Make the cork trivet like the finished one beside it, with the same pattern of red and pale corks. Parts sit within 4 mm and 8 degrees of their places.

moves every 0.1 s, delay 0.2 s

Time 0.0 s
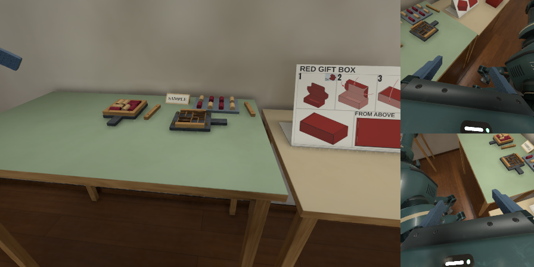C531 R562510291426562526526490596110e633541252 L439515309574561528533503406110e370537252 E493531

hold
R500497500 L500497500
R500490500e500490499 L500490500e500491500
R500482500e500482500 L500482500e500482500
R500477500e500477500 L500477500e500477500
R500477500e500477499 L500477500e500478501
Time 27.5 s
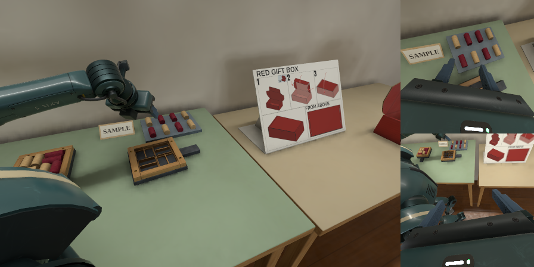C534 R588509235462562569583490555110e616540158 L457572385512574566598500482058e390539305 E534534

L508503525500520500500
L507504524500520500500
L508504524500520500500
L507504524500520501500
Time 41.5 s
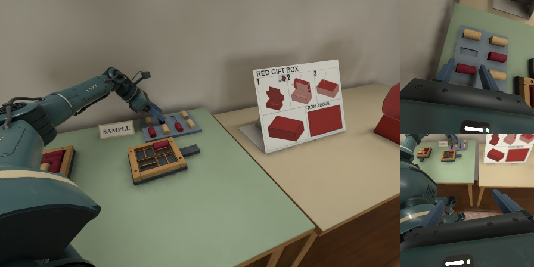C534 R588509235462562569583490555110e616540158 L462592417562575525537500407058e414550330 E534534

hold
L500500500500500500482
hold
hold
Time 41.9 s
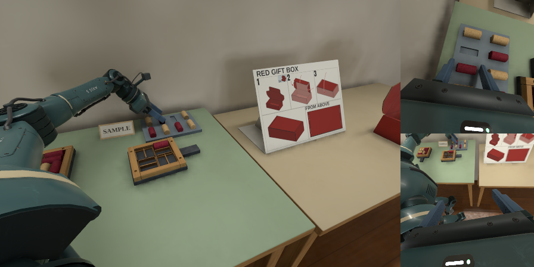C534 R588509235462562569583490555110e616540158 L462592417562575525537500407058e414550330 E534534

hold
hold
L500500500500500500494
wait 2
L500494499
L501485497
L502473491500499501500
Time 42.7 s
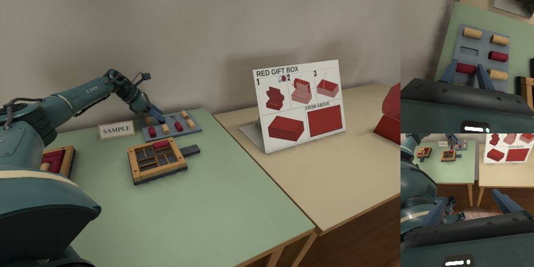C534 R588509235462562569583490555110e616540158 L462592417562575525537500407045e414550330 E534534

L504465482
L508467467
L511474455499500500500
L513486447499499500500
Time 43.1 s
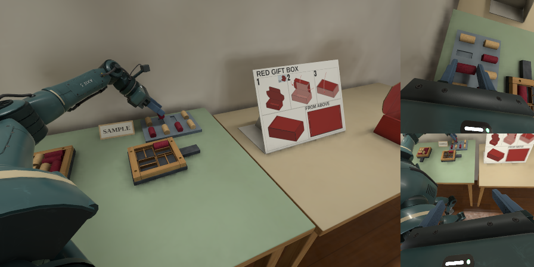C534 R588509235462562569583490555110e616540158 L463583413561575525538501407045e410547327 E534534

L514494444
L514501443
L514504443499500500500
L514507443499499501500
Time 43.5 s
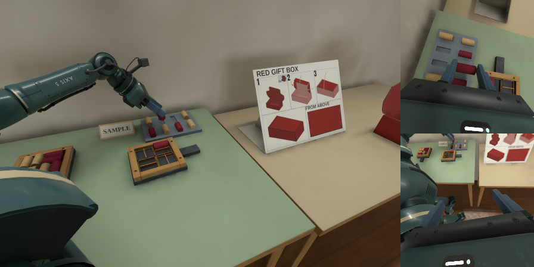C534 R588509235462562569583490555110e616540158 L468575393560575526539501408045e396543315 E534534

L514509445e483493472
L513512451e488495477
L511512459499500500500e491497482
L507511471
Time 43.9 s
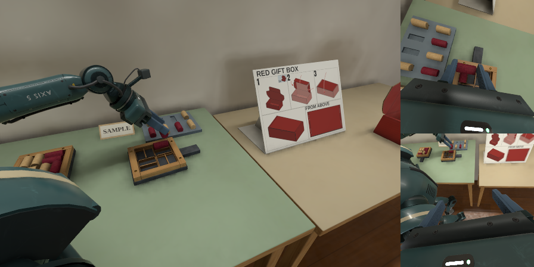C534 R588509235462562569583490555110e616540158 L474578367559576527540501408045e387538300 E534534

L504508482
L502506491
hold
hold
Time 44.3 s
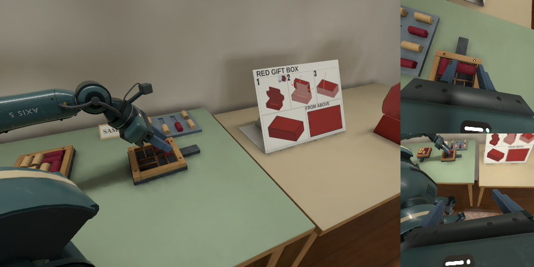C534 R588509235462562569583490555110e616540158 L477582356559576526541500409045e385537296 E534534

L500500500
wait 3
L503502502500499499500
L507504503
L508509504501500499500
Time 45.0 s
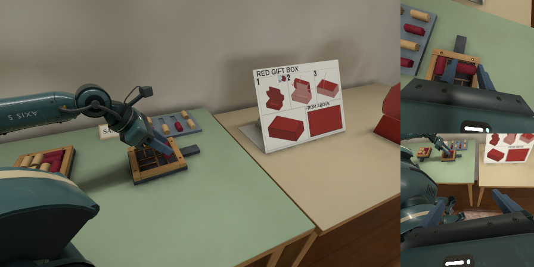C534 R588509235462562569583490555110e616540158 L477583355559576526540500409045e385537296 E534534

L506512503501500499500
L503513501
L501511500
L500508500
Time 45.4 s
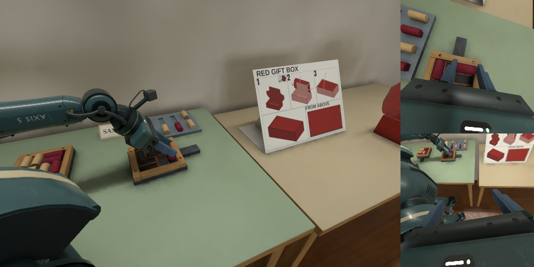C534 R588509235462562569583490555110e616540158 L480586357560575527541500409045e386538298 E534534

L500504500
L500502500
hold
hold
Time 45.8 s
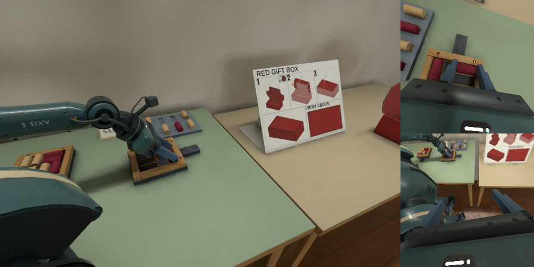C534 R588509235462562569583490555110e616540158 L480589357560575527541500409045e387538299 E534534

L500501500500500500510
L500501500500500500505
L500500500
hold
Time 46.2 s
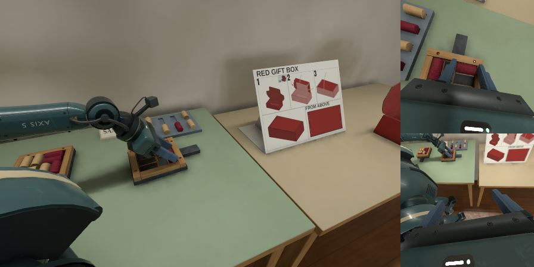C534 R588509235462562569583490555110e616540158 L480590357560575527541500409052e387538299 E534534

L500496500
L500491501
L499482507500500500508
L499473516
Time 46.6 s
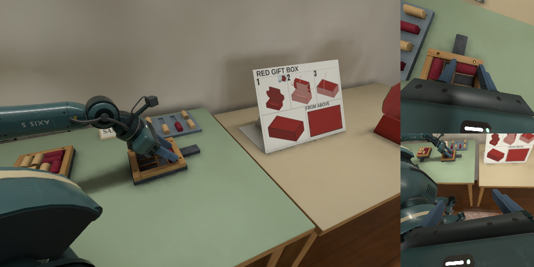C534 R588509235462562569583490555110e616540158 L480589357560575527541500409050e387538299 E534534

L500472527
L500478538500501500500
L500486546
L500492550500501500500
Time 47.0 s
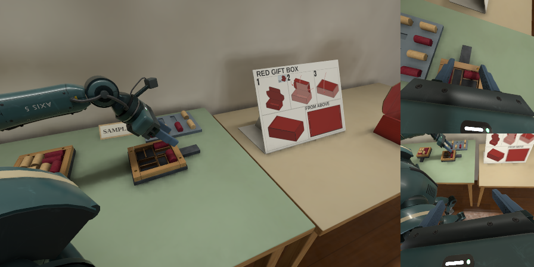C534 R588509235462562569583490555110e616540158 L480578367560575527541500409058e389540305 E534534

L500498551
L500502551500501500500
L500505551
L499506551501501500500
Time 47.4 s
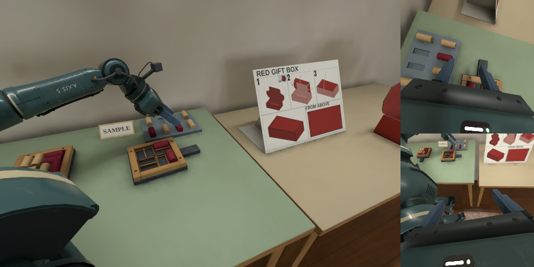C534 R588509235462562569583490555110e616540158 L480576385561575526539499408058e396543314 E534534

L499507550
L499509550e536504528
L500511548501500500500
L499511541
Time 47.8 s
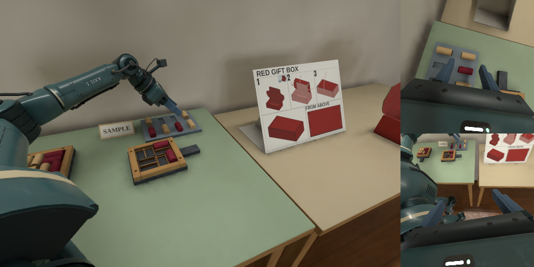C534 R588509235462562569583490555110e616540158 L480579406561575524538499407058e409547326 E534534

L499511531
L499509521500500501500
L500506512
L500503507
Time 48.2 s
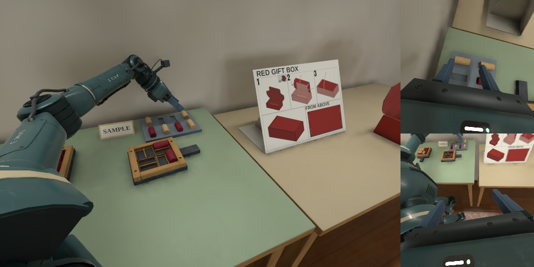C534 R588509235462562569583490555110e616540158 L480583421562575524537499407058e424548336 E534534

hold
hold
hold
hold
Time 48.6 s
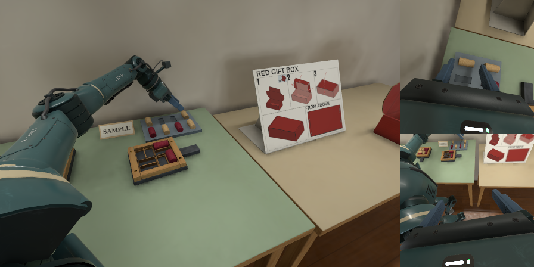C534 R588509235462562569583490555110e616540158 L480584424561575524537500407058e430548338 E534534

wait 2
L505503502
L511508504
L515515505
L513518505
L508516503
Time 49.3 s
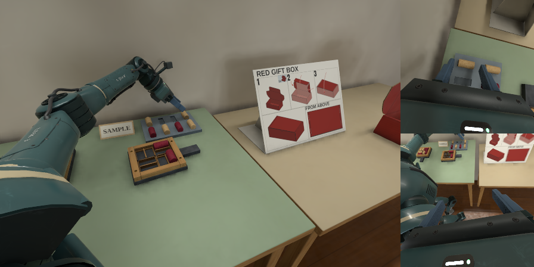C534 R588509235462562569583490555110e616540158 L482586425561575524537500407058e432549339 E534534

L504511501
L500506500
L500502500
hold
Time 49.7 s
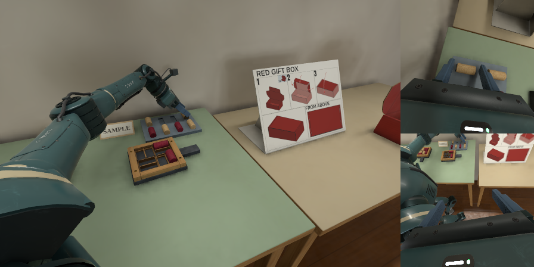C534 R588509235462562569583490555110e616540158 L485592426561575524537500407058e436551339 E534534

L500500500500500500482
hold
hold
hold
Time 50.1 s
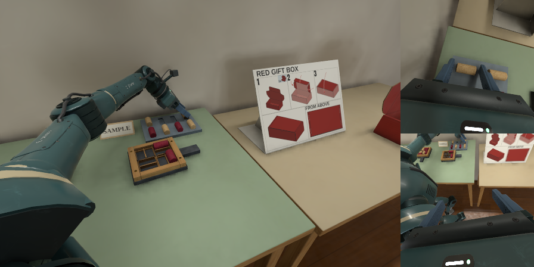C534 R588509235462562569583490555110e616540158 L485593426561575524537500407053e436551339 E534534

hold
hold
L500500500500500500494
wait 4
L500494500
L499486500
L498473500
L497463499
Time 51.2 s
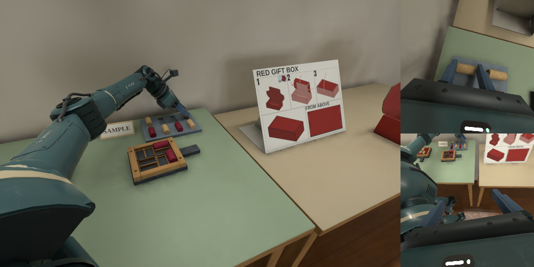C534 R588509235462562569583490555110e616540158 L486592426561575524537500407045e436551339 E534534

L493459497
L489464495
L487476495
L489489495
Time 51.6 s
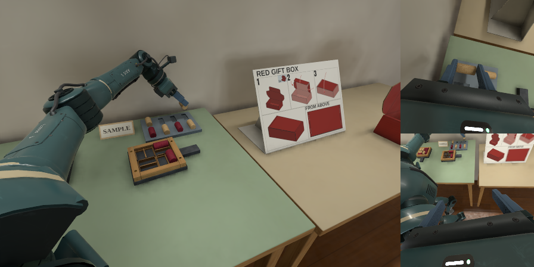C534 R588509235462562569583490555110e616540158 L484578425561575524537500407045e434545339 E534534

L494497497
hold
hold
hold
